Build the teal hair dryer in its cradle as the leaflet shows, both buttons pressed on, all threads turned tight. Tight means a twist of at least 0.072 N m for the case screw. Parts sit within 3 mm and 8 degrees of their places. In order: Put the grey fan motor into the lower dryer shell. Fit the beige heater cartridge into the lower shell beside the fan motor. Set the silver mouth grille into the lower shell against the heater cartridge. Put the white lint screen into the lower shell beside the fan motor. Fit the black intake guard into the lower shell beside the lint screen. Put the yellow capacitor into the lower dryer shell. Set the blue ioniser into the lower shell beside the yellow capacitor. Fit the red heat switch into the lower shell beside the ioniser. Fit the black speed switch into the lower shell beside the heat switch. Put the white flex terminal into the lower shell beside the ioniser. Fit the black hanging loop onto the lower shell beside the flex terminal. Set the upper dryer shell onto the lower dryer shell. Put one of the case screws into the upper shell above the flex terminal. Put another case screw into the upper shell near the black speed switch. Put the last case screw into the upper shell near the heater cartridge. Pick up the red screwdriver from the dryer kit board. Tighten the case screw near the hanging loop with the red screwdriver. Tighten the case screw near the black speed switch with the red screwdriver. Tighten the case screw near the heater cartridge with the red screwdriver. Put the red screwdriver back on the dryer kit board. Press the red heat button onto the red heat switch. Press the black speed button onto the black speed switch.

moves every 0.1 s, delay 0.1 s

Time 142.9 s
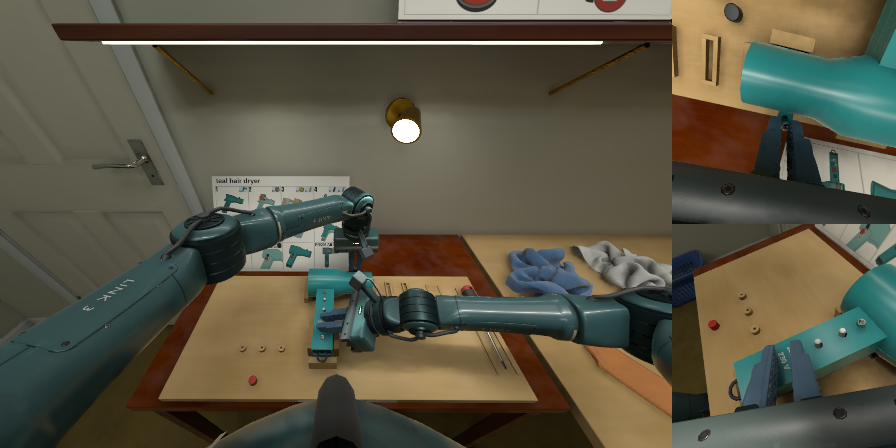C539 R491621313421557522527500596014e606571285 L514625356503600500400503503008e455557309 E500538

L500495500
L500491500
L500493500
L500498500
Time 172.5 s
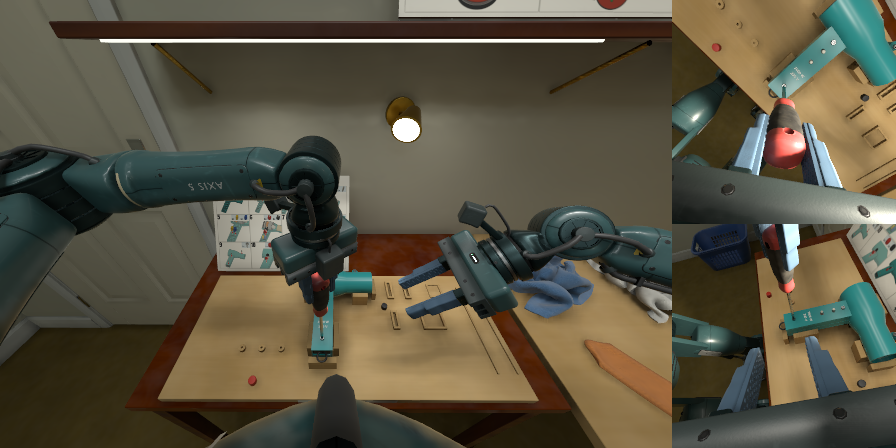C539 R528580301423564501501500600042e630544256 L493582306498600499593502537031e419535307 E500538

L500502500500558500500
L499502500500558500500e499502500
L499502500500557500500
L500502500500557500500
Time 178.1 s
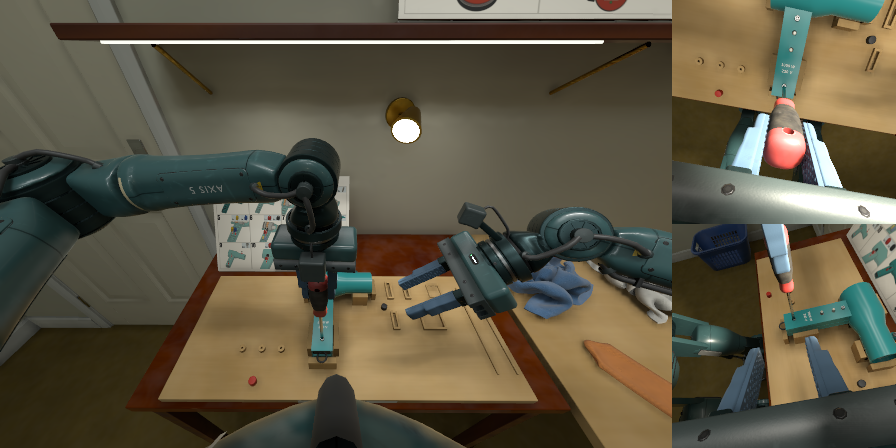C539 R527580301423564501501500600042e630544256 L493583306499600500599501483031e419536307 E500538

L500502500500559500500e499502500
L500501500500555500500
L500499500500534500500
L500497500500508500500
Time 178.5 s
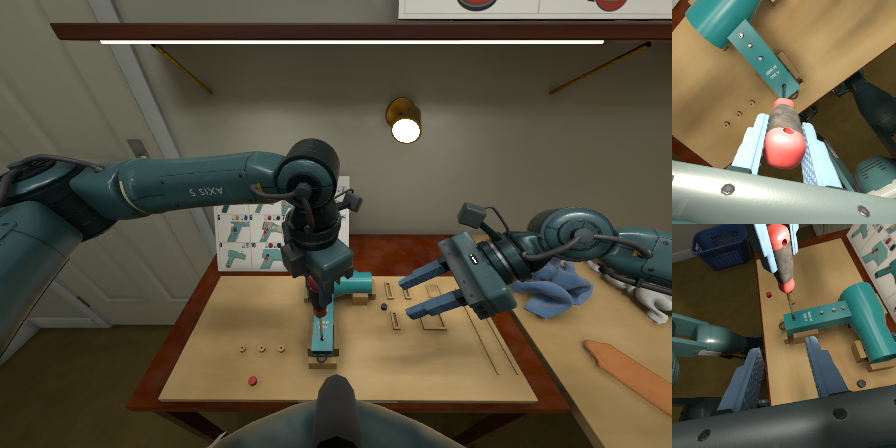C539 R528580301423564501501500600042e630544256 L493583306499600500546501411031e418537307 E500538

L500496500500478500500
L500498500500454500500
L500500500500444500500
L500500500500443500500
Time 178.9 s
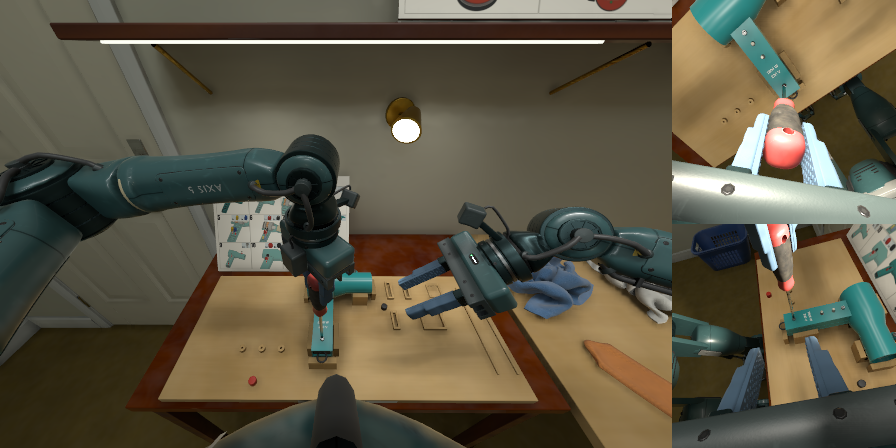C539 R528580301423564501501500600042e630544256 L493582306499600500572501430031e419536307 E500538

L500499500500443500500
L500499500500442500500
L500500500500442500500
L501500500500443500500e499491499
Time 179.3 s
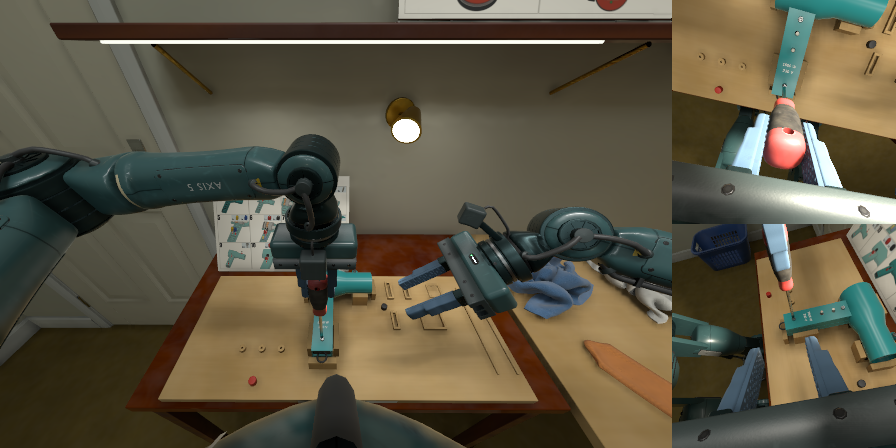C539 R528580301423564501501500600042e630544256 L493582306498600500599502510031e418534307 E500538

L501500500500443500500
L500500499500442500500
L500500500500442500500
L500499500501442500500
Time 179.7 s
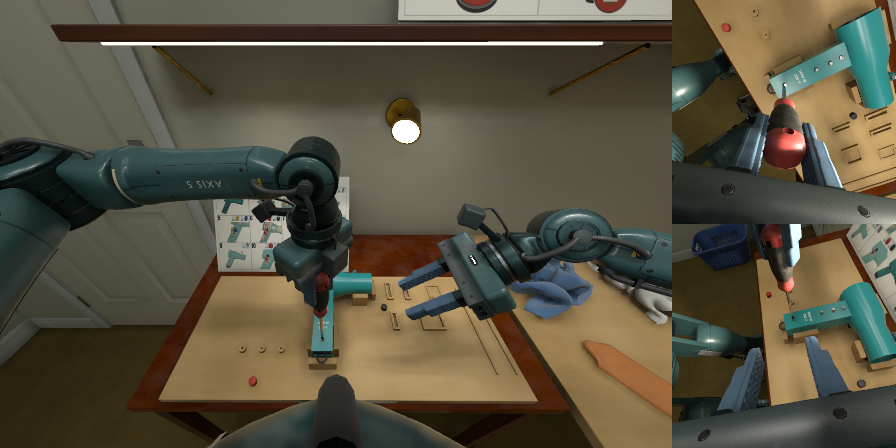C539 R527581301423564501501500600042e630544256 L493583306499600499556502583031e418531307 E500538

L500500500501442500500
L500500500500442500500
L500500500500442500500e500490498
L500499500500442500500
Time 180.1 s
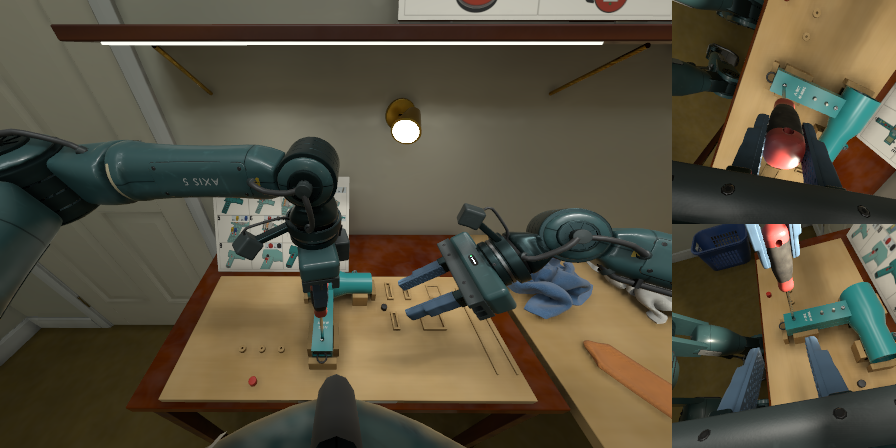C539 R528581301423564501501500600042e630544256 L493583306499600499472500596031e418529306 E500538

L500499500500442500500
L500500500500442500500
L500500500500443500500
L500500500500443500500
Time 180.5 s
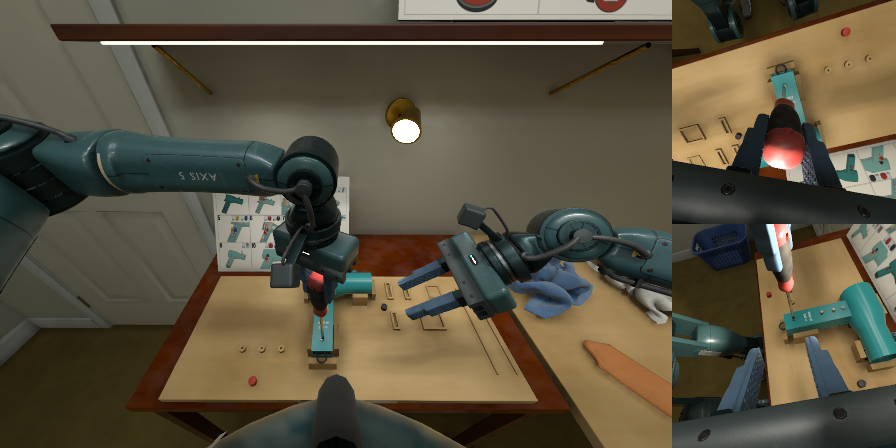C539 R528581301423564501501500600042e630544256 L493582306499600500408500539031e418525305 E500538

L500500500500442500500
L500499500500446501500e501487497
L500499500500466501500
hold
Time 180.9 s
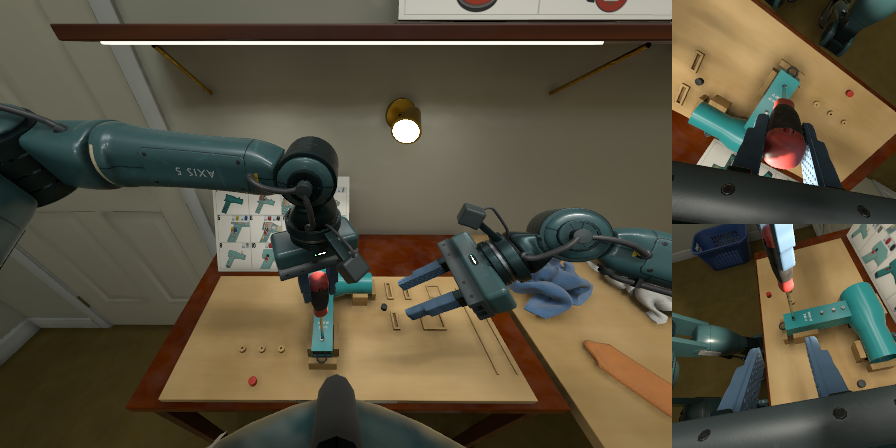C539 R528581301423564501501500600042e630544256 L493582306499600500413499451031e418520304 E500538

hold
L500500500500500500500
L500500500
hold
L500503500
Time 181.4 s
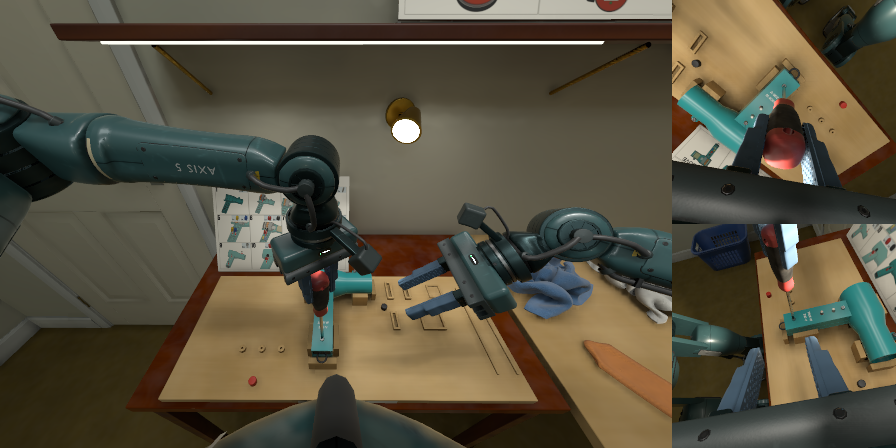C539 R528581301423564501501500600042e630544256 L493582306499600500415499447031e418520304 E500538

L500505500500504500500
L500503500500524500500
L500502500500546499500
L500502500500556499500
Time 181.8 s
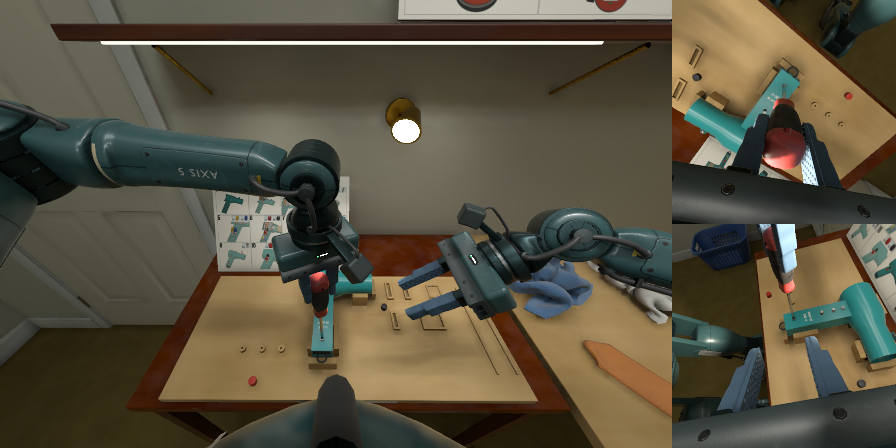C539 R527581301423564501501500600042e630544256 L493583306499600500402499480031e418522305 E500538

L500502500500558500500
L500502500499558500500
L500502500499558500500e498506501
L500502500499558499500
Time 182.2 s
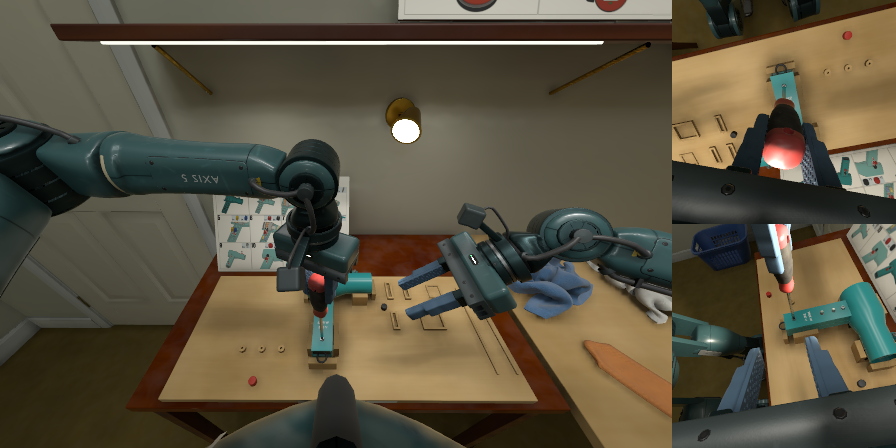C539 R528581301423564501501500600042e630544256 L493583306499600500422499563031e418526305 E500538

L500502500499558499500
L500502500499558500500
L500502500500558500500
L500502499500558499500
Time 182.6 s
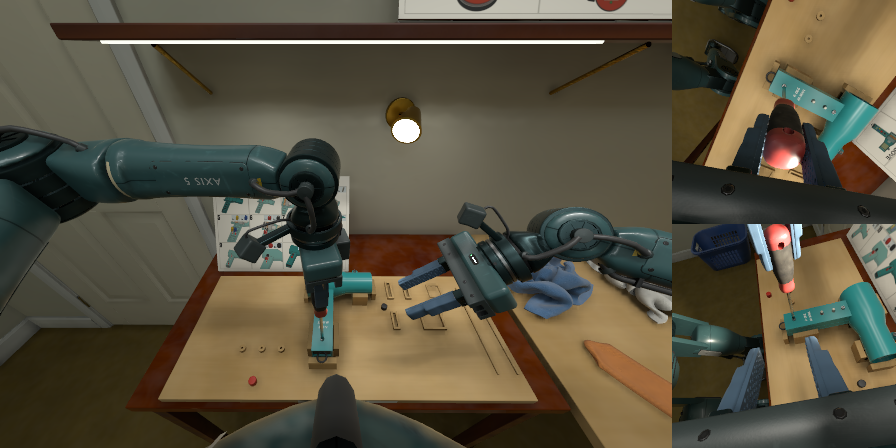C539 R527580301423564501501500600042e630544256 L493583306498600500498500600031e418529306 E500538

L500502500499558500500e499505501
L500502500499558500500
L499502500499558500500
L499502500499558500500
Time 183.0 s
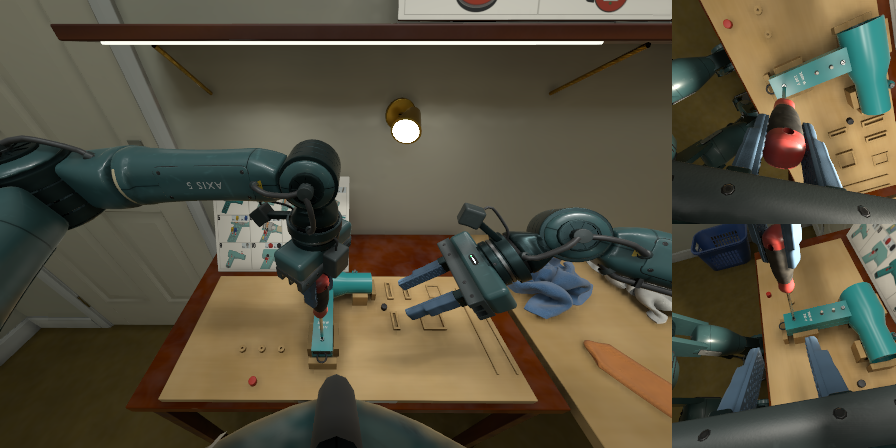C539 R527581301423564501501500600042e630544256 L493583306498600500576501565031e418532307 E500538

L499502500499558500500
L500502500500558500500
L500502500500558500500e500503500
L500502500500558500500
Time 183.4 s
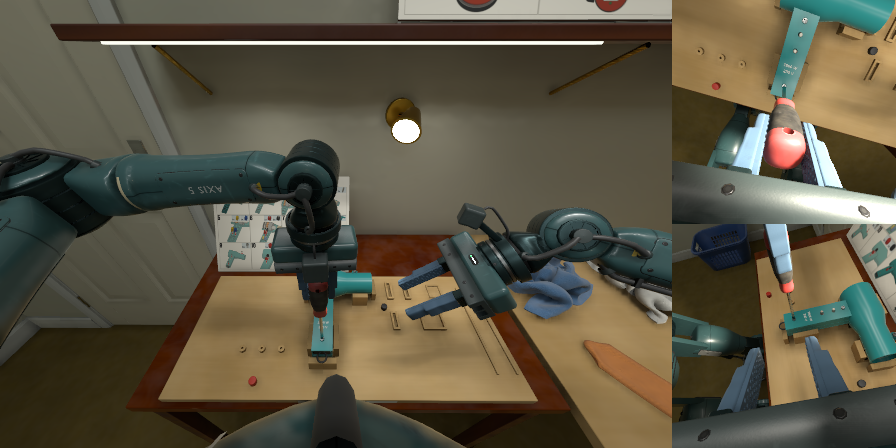C539 R528581301423564501501500600042e630544256 L493583306499600500600501495031e418535307 E500538

L500502500499558500500
L499502500500558500500
L499501500500554500500
L500499500500534500500
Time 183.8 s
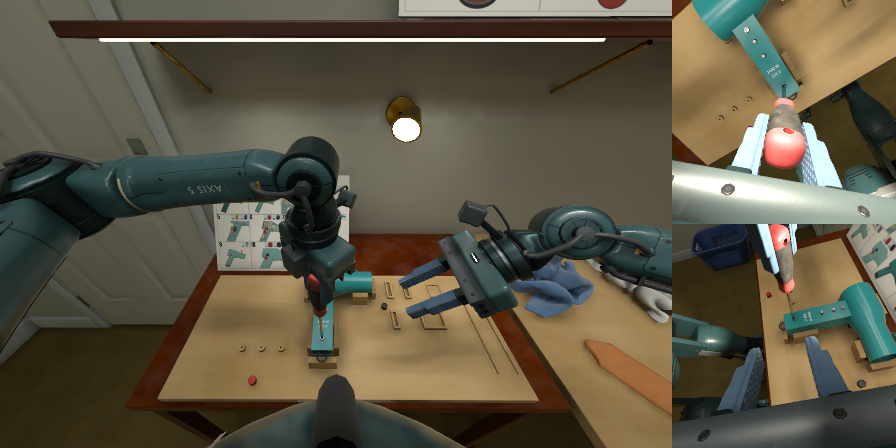C539 R528580301423564501501500600042e630544256 L493583306499600500553501415031e418536307 E500538

L500497500500509501500
L500496500500479501500
L500497500500457500500e499491499
L500500500500448500500
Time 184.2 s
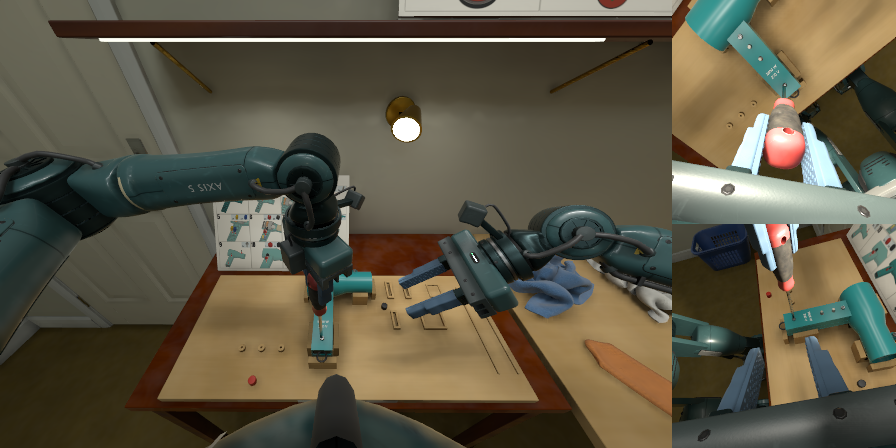C539 R528580301423564501501500600042e630544256 L493582306498600500563501423031e419536307 E500538

L500500500500447500500
L500500500500447500500
L500499500500446500500
L500499500500446500500
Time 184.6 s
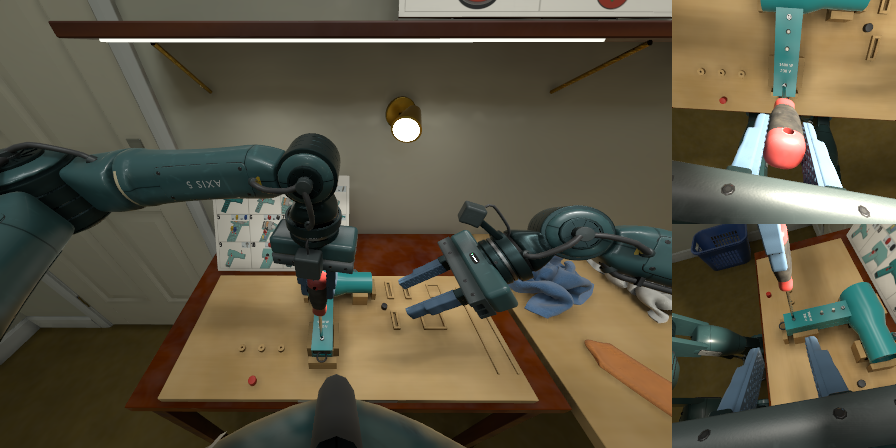C539 R528580301423564501501500600042e630544256 L493582306498600499600502492031e418533307 E500538

L500500500501446500500
L500500500501447500500
L501500500500447500500
L501500500500446500500
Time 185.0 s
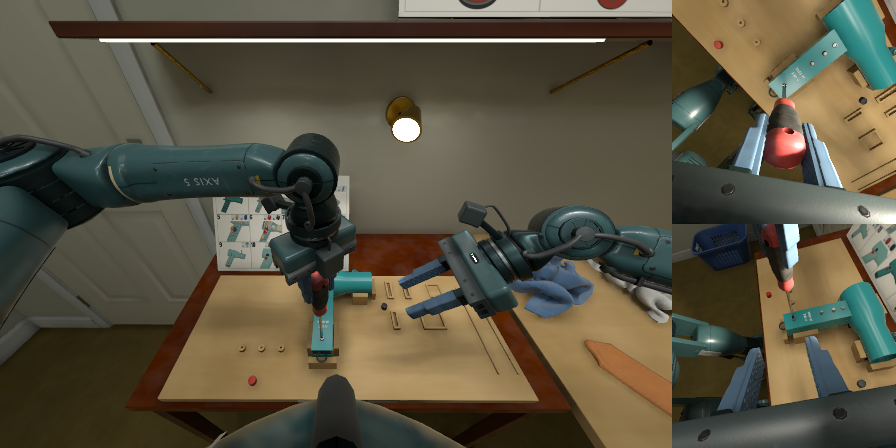C539 R528580301423564501501500600042e630544256 L493582306499600499567502574031e418531306 E500538

L500500500500446500500e499489498
L500499500500447500500
R500500500 L500499500501447500500
L500500500501446500500
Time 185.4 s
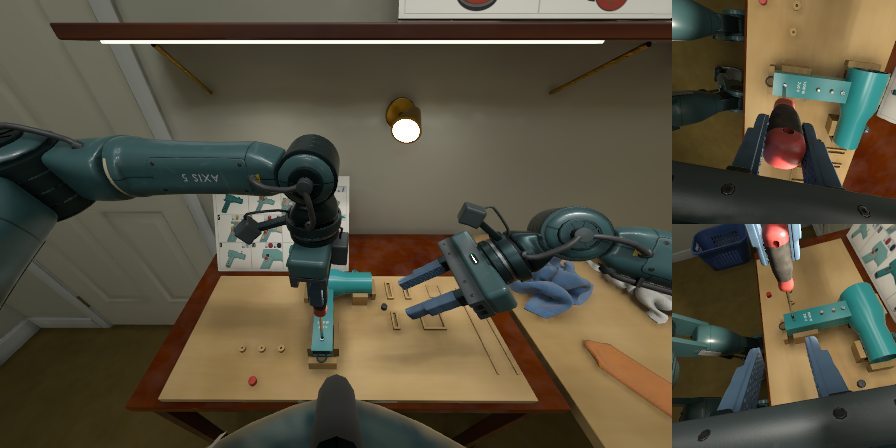C539 R528580301423564501501500600042e630544256 L493582306499600499492500600031e418527306 E500538

L500500500500450500500
L500500500500469500500
L500500500500489500500
hold
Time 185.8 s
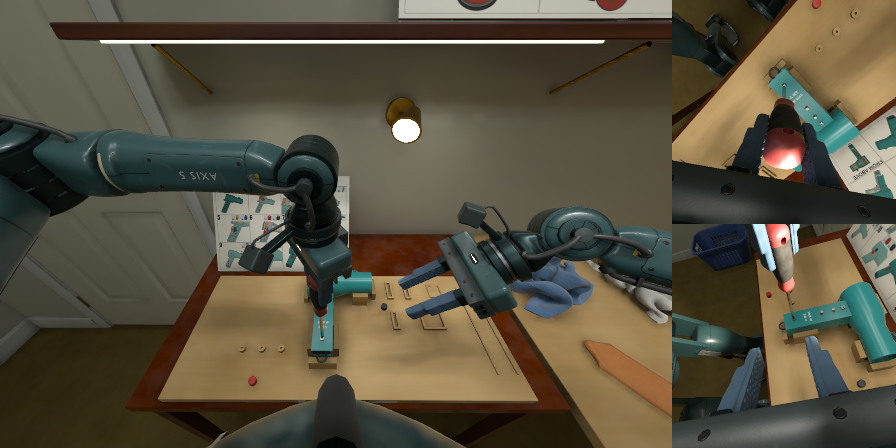C539 R528580301423564501501500600042e630544256 L493582306499600500447500585031e418526305 E500538

hold
L500502500
L500504500500503500500
L499503500500522500500
L500501500500543500500
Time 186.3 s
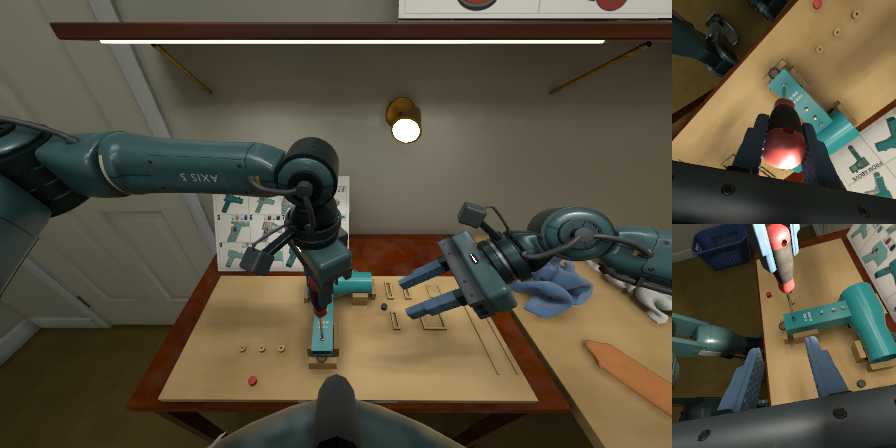C539 R528580301423564501501500600042e630544256 L493583306499600500451500587031e418527306 E500538

L500501500500552500500
L500501500499553500500
L499501500499553500500e499505501
L499501500500553500500
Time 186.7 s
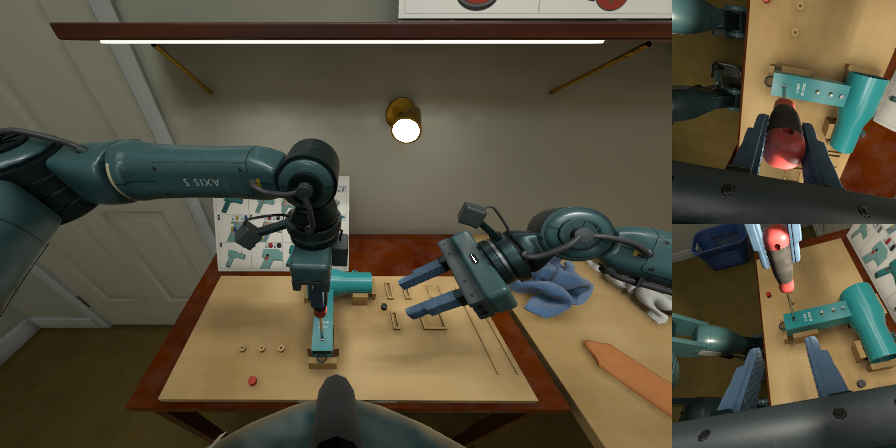C539 R528580301423564501501500600042e630544256 L493583306499600500516501599031e418529306 E500538

L499501499500553500500
L499501500499553500500
L500501500499553501500
L500501500500553501500
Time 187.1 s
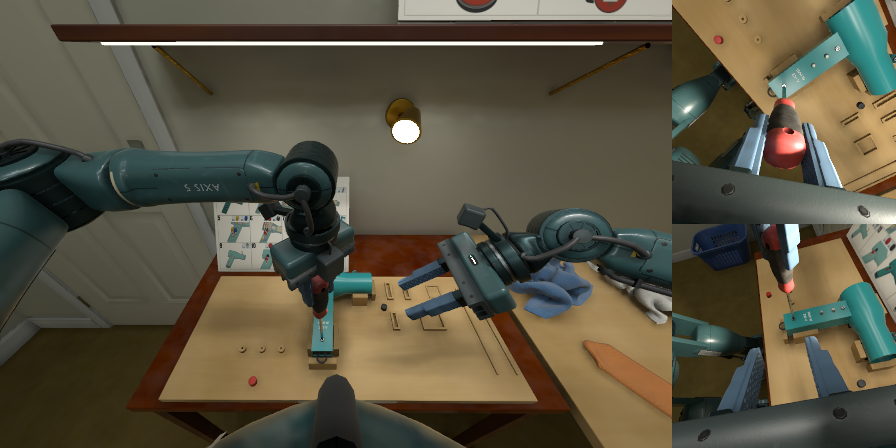C539 R528581301423564501501500600042e630544256 L493584306499600500583501556031e418532306 E500538

L499501500500554500500e500503500
L499501500499553500500
L499501500500553501500
L500501500500553501500
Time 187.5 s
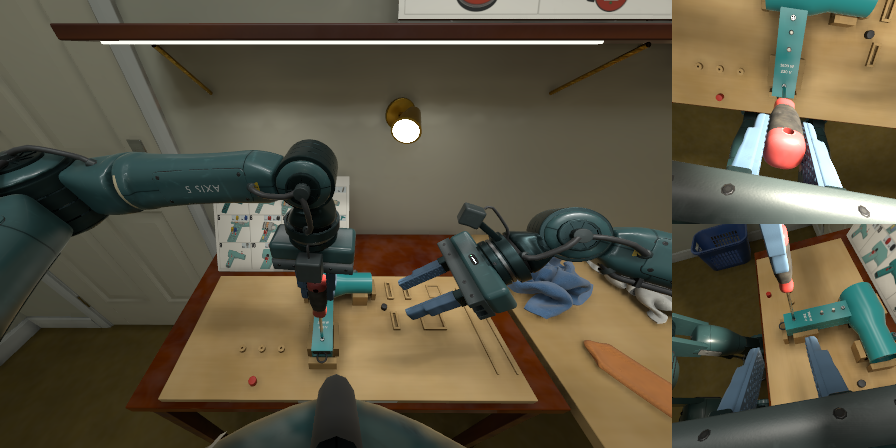C539 R528580301423564501501500600042e630544256 L493583306499600500595501469031e418535307 E500538

L500501501500554501500
L500501501500550501500
L499501500500531501500
L499501500500512501500
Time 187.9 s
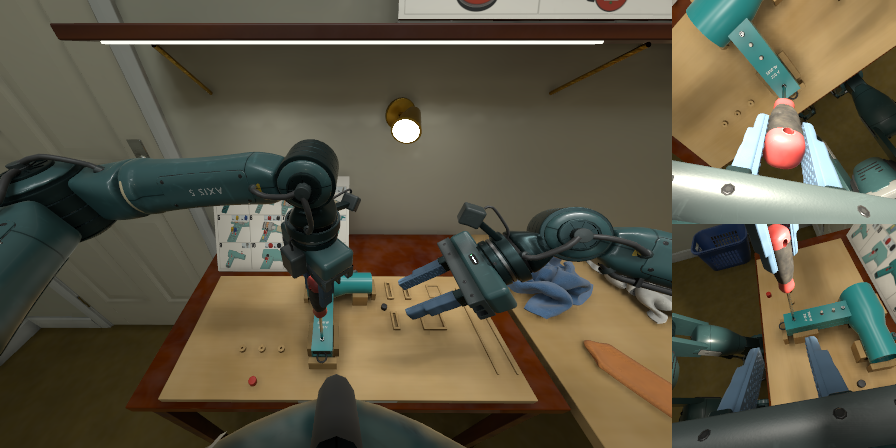C539 R528580301423564501501500600042e630544256 L493583306499600500550500414031e418537307 E500538

hold
hold
L499501500500496501500e501497500
L499500500500492501500e501496500
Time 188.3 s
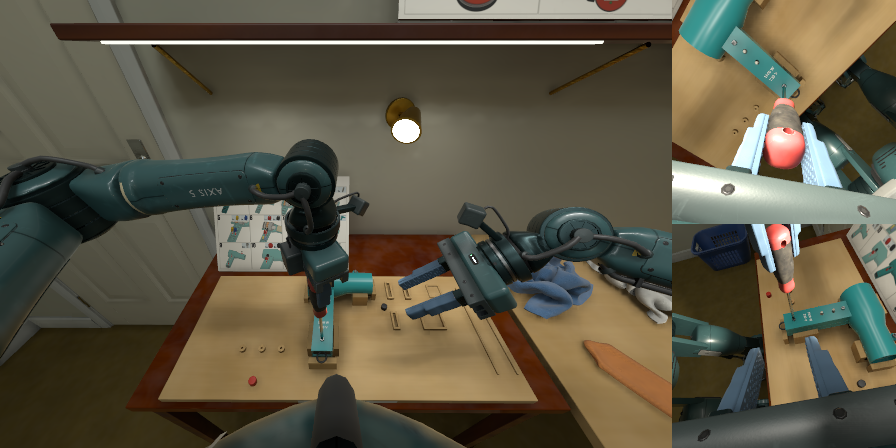C539 R528580301423564501501500600042e630544256 L493583306499600500547500412031e418537307 E500538

L499495500500489501500
L500489500500485501500
L500486501500471501500
L500487503501458500500
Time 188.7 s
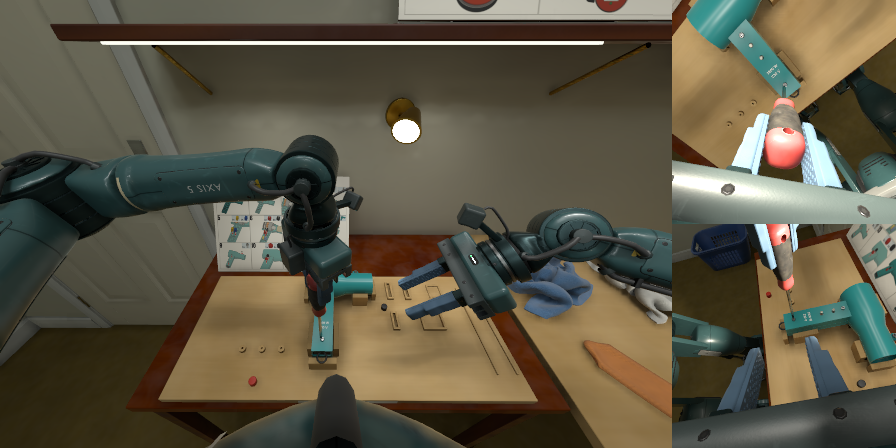C539 R528581301423564501501500600042e630544256 L492581306498600499565501424031e419534307 E500538

L501491508501451500500
L501496512500449500500e500491499
L501499513500448499500e499491498
L500499513500448500500
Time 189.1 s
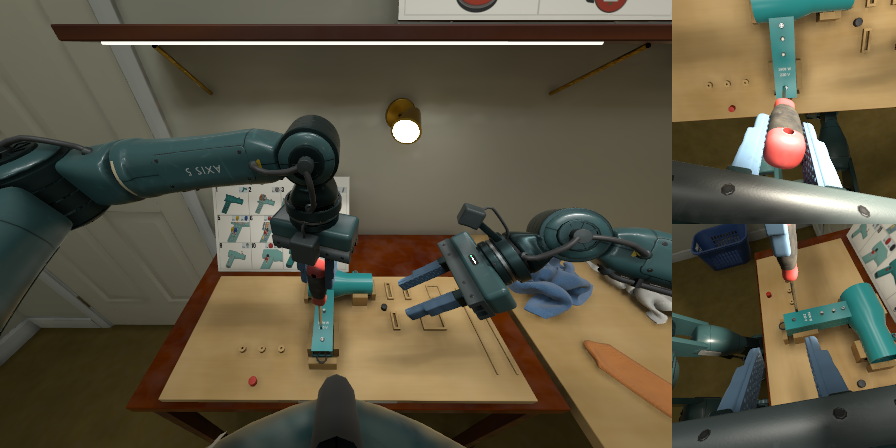C539 R528581301423564501501500600042e630545256 L493578310498600499599502488031e419530306 E500538

L500499514500448500500
L500500514501448500500
L500500514501448500500
L500500514501448500500
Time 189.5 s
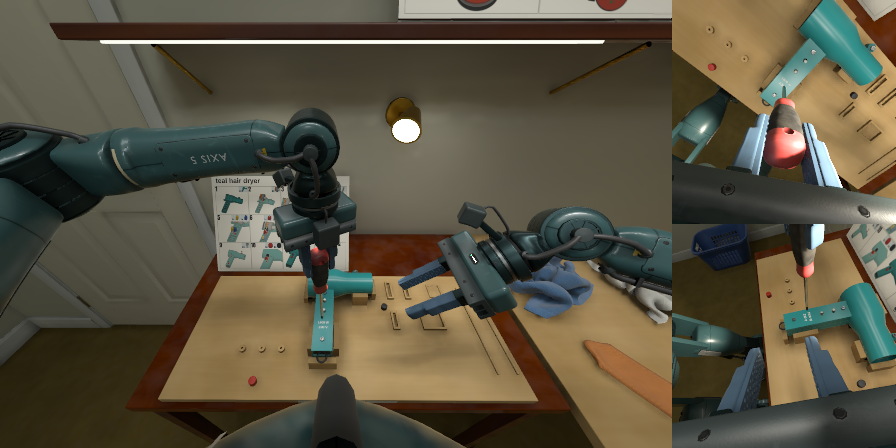C539 R528580301423564501501500600042e630544256 L493577316498600499578502562031e419528306 E500538

L501500514500449500500
L501500514500449500500
L500500514500448500500e502492499
L500499514501447500500
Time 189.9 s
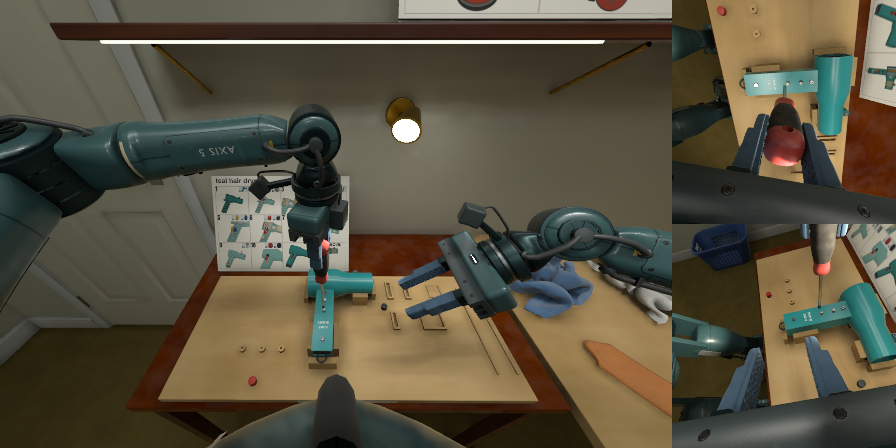C539 R528580301423564501501500600042e630544256 L493577321499600499522501598031e420526306 E500538

L500499514501448500500
L500500513500449500500
L500500514500448500500
L501500514501448500500
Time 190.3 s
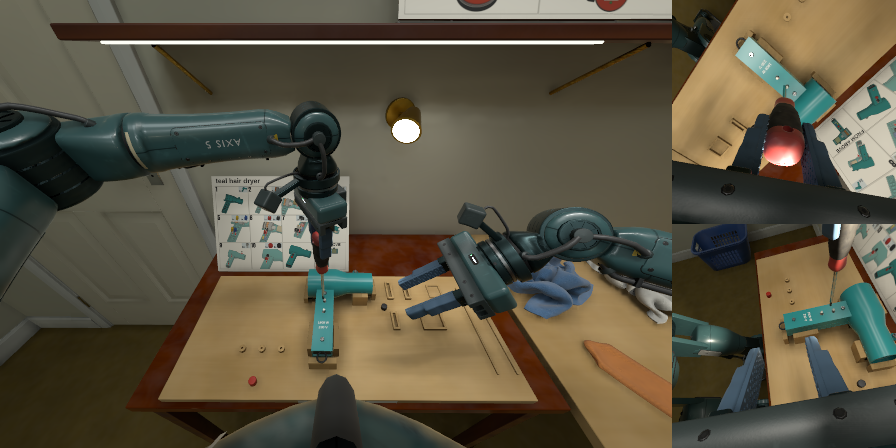C539 R528581301423564501501500600042e630544256 L493578327499600499445500584031e421524306 E500538

L501501513501449500500
L500503511500452500500
L500504508500462500500
L500504504500474500500
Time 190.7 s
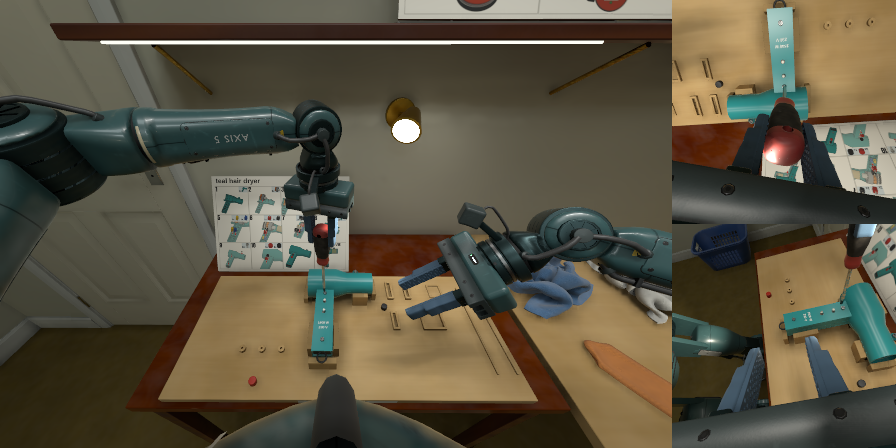C539 R528581301423564501501500600042e630544256 L493578333499600500403499522031e423522306 E500538

L500502501500486500500
hold
hold
L500505499500500500500
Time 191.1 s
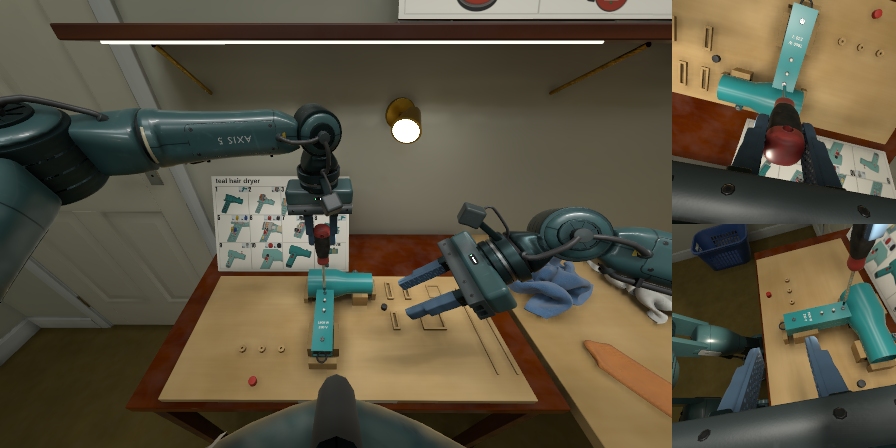C539 R528580301423564501501500600042e630544256 L493580334499600500400499497031e423522306 E500538

L501510499500504500500
L501508500500524500500e501503501
L500503499500546500500
L500502499500556500500
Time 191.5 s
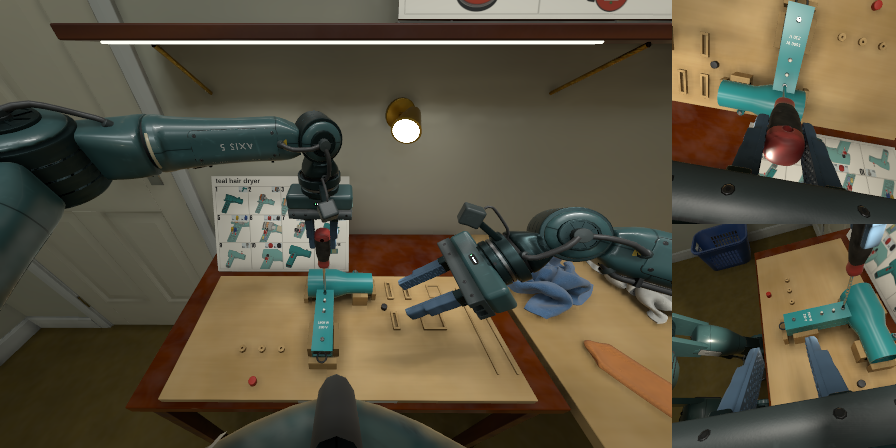C539 R528580301423564501501500600042e630544256 L493582334499600500403499522031e423524307 E500538

L499502499499557500500
L499502500499557500500
L499502499499558500500
L499502499499558500500
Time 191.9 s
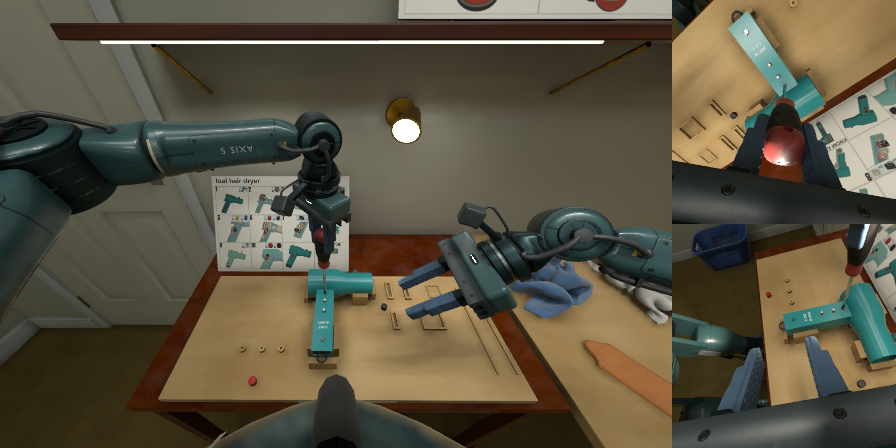C539 R528580301423564501501500600042e630544256 L493582334499600500454500589031e423527307 E500538

L499502499499558500500e498503500
L499502499499558500500
L499502499499558500500
L499502500499558500500
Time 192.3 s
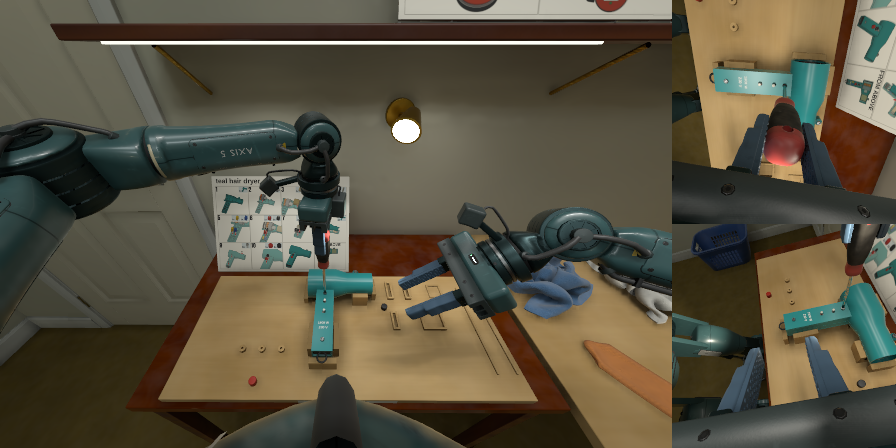C539 R528581301423564501501500600042e630544256 L493582334499600500539500592031e423529308 E500538

L498502500499558500500
L498502500499557500500
L499502500499558501500
L499502500499558501500
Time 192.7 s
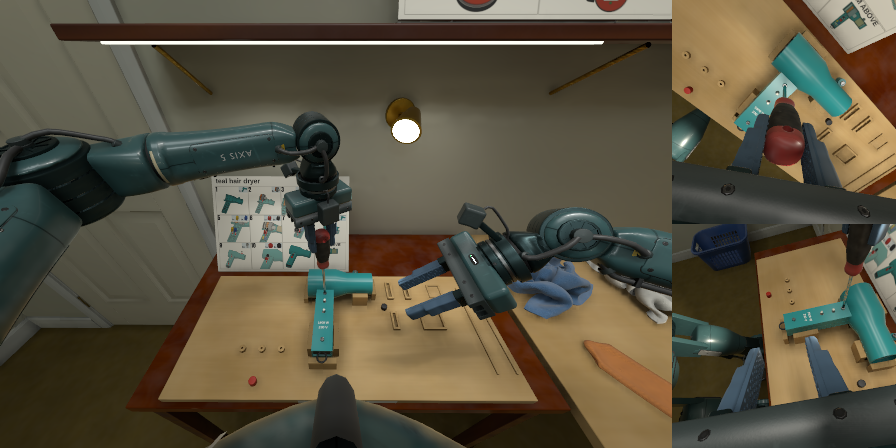C539 R528581301423564501501500600042e630544256 L493582334499600500592501540031e422531308 E500538

L499502500499557501500e500501500
L499502500499557501500
L499501500499554501500
L499499500499534501500
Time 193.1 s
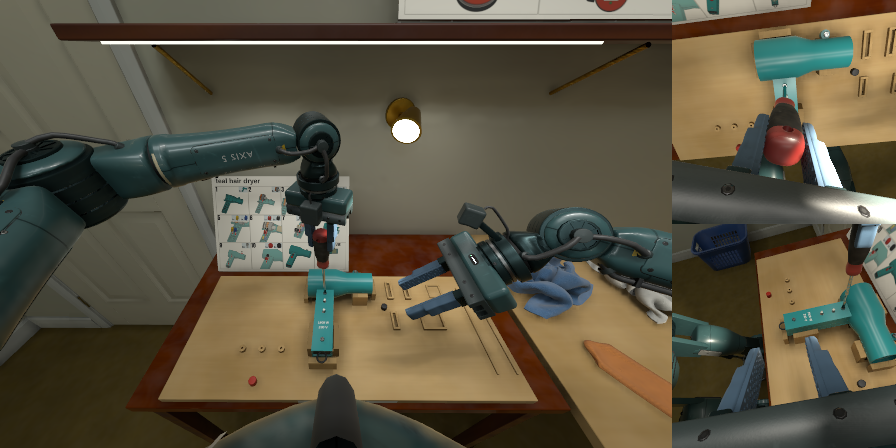C539 R528581301423564501501500600042e630544256 L493582334499600500590501455031e423532308 E500538

L499496500499508501500
L499496500500477500500
L500498499500454500500
L500500499500444500500
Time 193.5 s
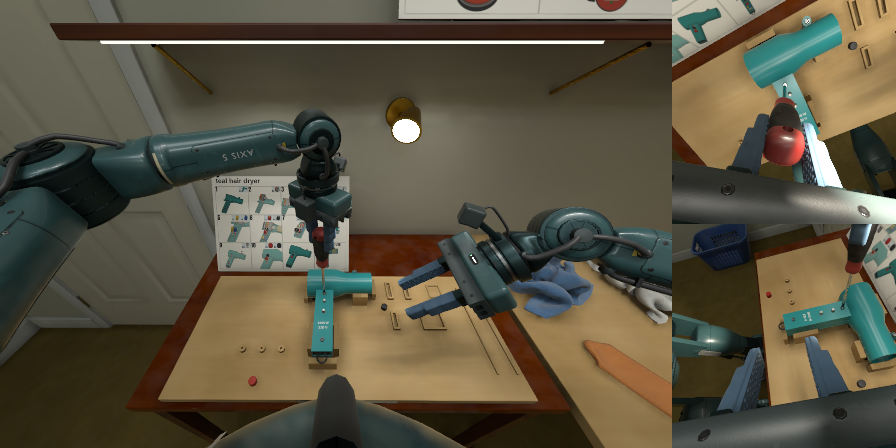C539 R528580301423564501501500600042e630544256 L492581334498600500587501451031e423532308 E500538

L500500500500443500500
L500499499500442500500
L501499499500442500500e500493499
L501500500500442500500
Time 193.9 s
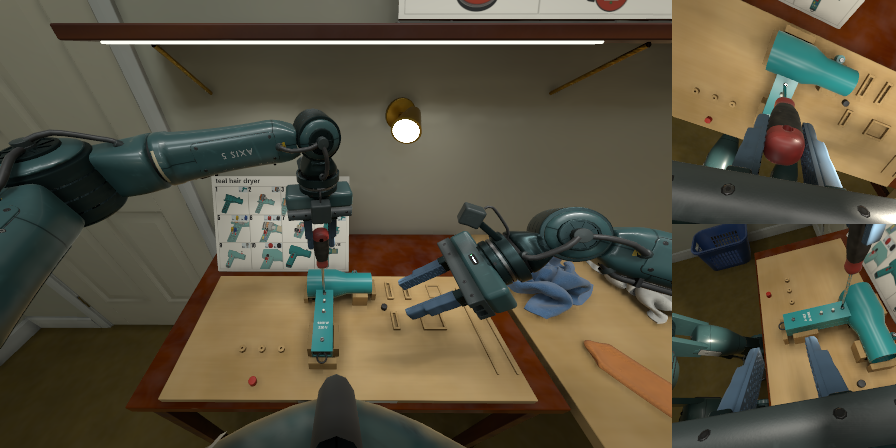C539 R528581301423564501501500600042e630544256 L493581333498600499593502535031e423530308 E500538

L501500500500442500500
L501500500500442500500
L501500500500443500500
L501500500500442500500
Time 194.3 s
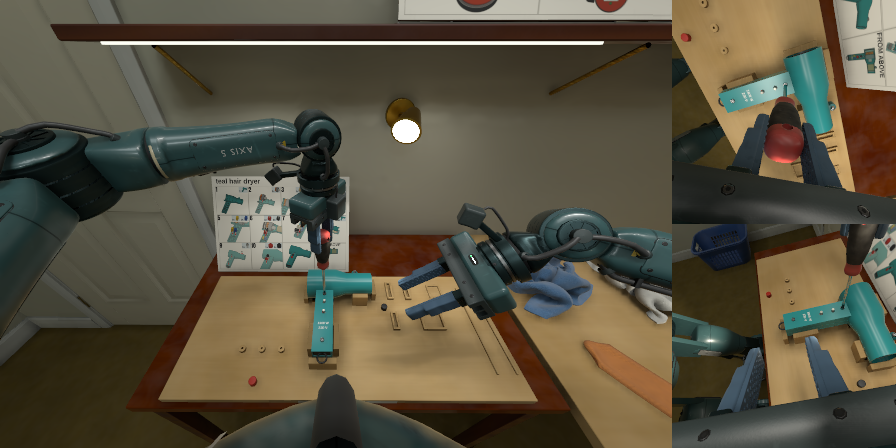C539 R528581301423564501501500600042e630544256 L493581333499600499532501595031e423528307 E500538

L501500500500442500500e502492499
L500500500500442500500
L500500500500442500500
L500500500500442500500
